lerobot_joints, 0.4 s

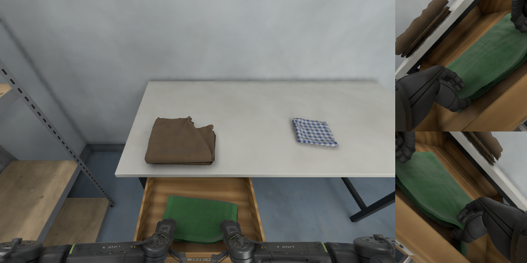R joints 28 39 -97 107 -15 -66 97, 320 -101 702, 0 1 -100, 100 9 1, 25, tips 13 20 105, 17 58 105, 3 58 105, -10 58 103, -23 60 92. L joints 26 38 -93 106 -15 -65 95, 323 95 703, 0 -2 -100, -100 8 0, 25, tips 12 -21 104, 18 -58 105, 3 -58 105, -11 -58 102, -23 -60 92. Torso joints 781. Base. Head 0 46. Camera 133 0 1453, 70 0 -72, 0 -100 0
{"right_j1.pos": 28.1, "right_j2.pos": 39.1, "right_j3.pos": -96.6, "right_j4.pos": 106.9, "right_j5.pos": -15.0, "right_j6.pos": -65.8, "right_j7.pos": 97.0, "right_grip.pos": 31, "right_thumb_x.pos": 12.7, "right_thumb_y.pos": 20.4, "right_thumb_z.pos": 104.6, "right_index_x.pos": 17.5, "right_index_y.pos": 57.9, "right_index_z.pos": 105.3, "right_middle_x.pos": 3.3, "right_middle_y.pos": 58.2, "right_middle_z.pos": 105.3, "right_ring_x.pos": -10.5, "right_ring_y.pos": 58.3, "right_ring_z.pos": 102.5, "right_little_x.pos": -23.1, "right_little_y.pos": 60.1, "right_little_z.pos": 91.8, "left_j1.pos": 25.8, "left_j2.pos": 38.5, "left_j3.pos": -93.0, "left_j4.pos": 106.4, "left_j5.pos": -14.8, "left_j6.pos": -65.3, "left_j7.pos": 94.8, "left_grip.pos": 31, "left_thumb_x.pos": 12.2, "left_thumb_y.pos": -20.8, "left_thumb_z.pos": 104.3, "left_index_x.pos": 18.0, "left_index_y.pos": -58.2, "left_index_z.pos": 105.4, "left_middle_x.pos": 3.3, "left_middle_y.pos": -58.3, "left_middle_z.pos": 105.2, "left_ring_x.pos": -10.8, "left_ring_y.pos": -58.3, "left_ring_z.pos": 102.2, "left_little_x.pos": -22.8, "left_little_y.pos": -60.3, "left_little_z.pos": 91.9, "t1.pos": 781.5, "forward.pos": 0.0, "left.pos": 0.0, "turn_left.pos": 0.0, "pan.pos": 0.0, "tilt.pos": 45.7}

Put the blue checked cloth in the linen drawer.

{"right_j1.pos": 28.2, "right_j2.pos": 40.4, "right_j3.pos": -96.3, "right_j4.pos": 110.5, "right_j5.pos": -14.1, "right_j6.pos": -67.9, "right_j7.pos": 95.9, "right_grip.pos": 43, "right_thumb_x.pos": 12.7, "right_thumb_y.pos": 16.4, "right_thumb_z.pos": 104.6, "right_index_x.pos": 17.9, "right_index_y.pos": 63.7, "right_index_z.pos": 105.3, "right_middle_x.pos": 3.3, "right_middle_y.pos": 63.8, "right_middle_z.pos": 105.3, "right_ring_x.pos": -10.5, "right_ring_y.pos": 62.8, "right_ring_z.pos": 102.6, "right_little_x.pos": -23.1, "right_little_y.pos": 64.6, "right_little_z.pos": 91.8, "left_j1.pos": 25.8, "left_j2.pos": 39.7, "left_j3.pos": -92.8, "left_j4.pos": 110.1, "left_j5.pos": -14.2, "left_j6.pos": -67.6, "left_j7.pos": 93.8, "left_grip.pos": 42, "left_thumb_x.pos": 12.2, "left_thumb_y.pos": -16.9, "left_thumb_z.pos": 104.2, "left_index_x.pos": 18.0, "left_index_y.pos": -62.3, "left_index_z.pos": 105.4, "left_middle_x.pos": 3.3, "left_middle_y.pos": -63.8, "left_middle_z.pos": 105.2, "left_ring_x.pos": -10.9, "left_ring_y.pos": -62.8, "left_ring_z.pos": 102.3, "left_little_x.pos": -22.7, "left_little_y.pos": -64.0, "left_little_z.pos": 91.9, "t1.pos": 781.5, "forward.pos": 0.0, "left.pos": -0.1, "turn_left.pos": 0.0, "pan.pos": 0.1, "tilt.pos": 45.7}
